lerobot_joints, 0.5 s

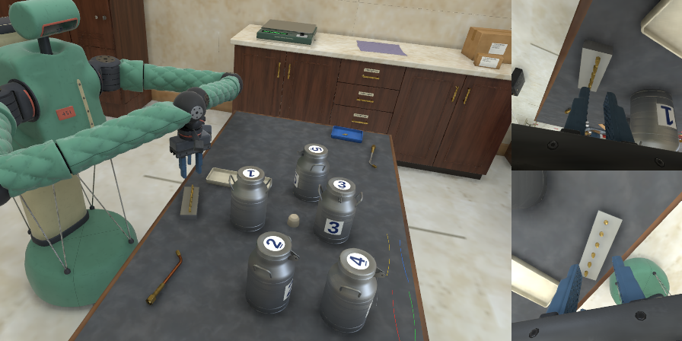R joints 96 37 -82 101 -83 100 90, 772 -113 944, 0 0 -100, -43 -90 0, 40. L joints 83 40 -74 119 -102 67 -159, 716 -17 912, 32 -53 -79, 85 52 0, 20. Torso joints 463. Base. Camera 1340 -890 1563, -35 77 -54, 89 45 7
{"right_j1.pos": 96.0, "right_j2.pos": 37.3, "right_j3.pos": -82.0, "right_j4.pos": 101.2, "right_j5.pos": -83.5, "right_j6.pos": 100.2, "right_j7.pos": 90.3, "right_grip.pos": 36, "left_j1.pos": 83.3, "left_j2.pos": 39.9, "left_j3.pos": -73.9, "left_j4.pos": 119.1, "left_j5.pos": -102.4, "left_j6.pos": 67.0, "left_j7.pos": -158.8, "left_grip.pos": 18, "t1.pos": 462.9, "forward.pos": 0.0, "left.pos": 0.0, "turn_left.pos": 0.0}

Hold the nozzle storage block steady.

{"right_j1.pos": 94.3, "right_j2.pos": 37.7, "right_j3.pos": -83.3, "right_j4.pos": 102.4, "right_j5.pos": -85.1, "right_j6.pos": 98.2, "right_j7.pos": 105.5, "right_grip.pos": 18, "left_j1.pos": 80.7, "left_j2.pos": 38.5, "left_j3.pos": -75.6, "left_j4.pos": 118.5, "left_j5.pos": -105.9, "left_j6.pos": 65.1, "left_j7.pos": -158.6, "left_grip.pos": 54, "t1.pos": 462.8, "forward.pos": 0.0, "left.pos": 0.0, "turn_left.pos": 0.0}
